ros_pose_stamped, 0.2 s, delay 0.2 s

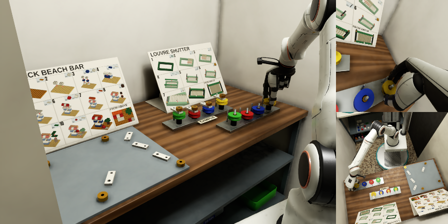R 630 -452 888, 1 -1 -100, 80 -60 2, 45, tips 22 32 177, 35 99 178, 9 99 178, -14 61 80, -31 60 72. Base. Camera -155 471 1330, 81 -41 -41, -45 -89 -1
pose: {position: {x: 0.6299, y: -0.4524, z: 0.8877}, orientation: {x: 0.894, y: 0.449, z: 0.004, w: 0.007}}
gripper: {position: 0.0455}
thumb: {thumb_x: 0.0219, thumb_y: 0.0320, thumb_z: 0.1768}
index: {index_x: 0.0347, index_y: 0.0989, index_z: 0.1783}
middle: {middle_x: 0.0090, middle_y: 0.0987, middle_z: 0.1776}
ring: {ring_x: -0.0142, ring_y: 0.0607, ring_z: 0.0796}
little: {little_x: -0.0312, little_y: 0.0599, little_z: 0.0724}
base: {forward: 0.0000, left: 0.0000, turn_left: 0.000}

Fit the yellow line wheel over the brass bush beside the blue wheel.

pose: {position: {x: 0.6298, y: -0.4524, z: 0.8875}, orientation: {x: 0.894, y: 0.449, z: 0.004, w: 0.007}}
gripper: {position: 0.0478}
thumb: {thumb_x: 0.0218, thumb_y: 0.0304, thumb_z: 0.1769}
index: {index_x: 0.0346, index_y: 0.1007, index_z: 0.1783}
middle: {middle_x: 0.0090, middle_y: 0.1003, middle_z: 0.1776}
ring: {ring_x: -0.0147, ring_y: 0.0604, ring_z: 0.0797}
little: {little_x: -0.0307, little_y: 0.0598, little_z: 0.0725}
base: {forward: -0.0001, left: -0.0002, turn_left: 0.000}
